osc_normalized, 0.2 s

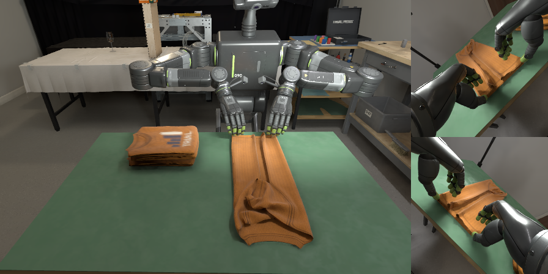R 418 -62 40, 14 15 -98, 93 31 18, 31, tips 14 24 124, 21 70 125, 4 70 125, -13 71 122, -28 73 110. L 419 67 40, 15 -15 -98, -93 31 -18, 31, tips 15 -24 125, 21 -70 125, 4 -70 125, -12 -71 122, -28 -72 109. Base. Camera 1265 -152 510, -86 -4 -51, -3 100 -2

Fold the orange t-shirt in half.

[0.001, 0.000, -0.040, 0.000, 0.000, 0.000, 0.34, 0.000, 0.000, 0.000, 0.000, 0.000, 0.000, 0.000, 0.000, 0.000, 0.000, 0.000, 0.000, 0.000, 0.000, 0.000, 0.001, 0.001, -0.042, 0.000, 0.000, 0.000, 0.35, 0.000, 0.000, 0.000, 0.000, 0.000, 0.000, 0.000, 0.000, 0.000, 0.000, 0.000, 0.000, 0.000, 0.000, 0.000, 0.000, 0.000, 0.000]
